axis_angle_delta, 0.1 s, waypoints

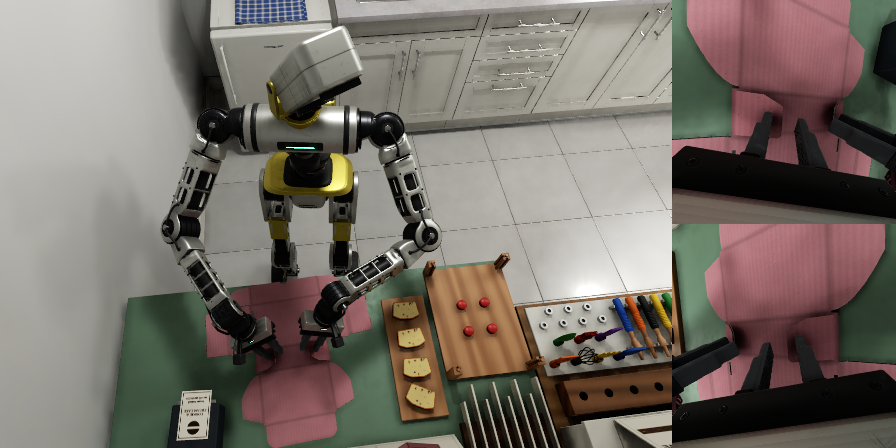R 560 -66 47, 24 47 -85, 33 -86 -38, 30. L 539 34 47, 40 -33 -85, 4 -92 38, 30. Base. Camera 833 101 1266, -49 0 -87, -3 100 1

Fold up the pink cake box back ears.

right position: -0.1 0.5 -2.2; rotation: -0.14 -0.71 -0.69 0.1
left position: 0.1 -0.6 -2.2; rotation: -0.36 -0.86 0.37 0.2
base: 0.0 0.0 0.0
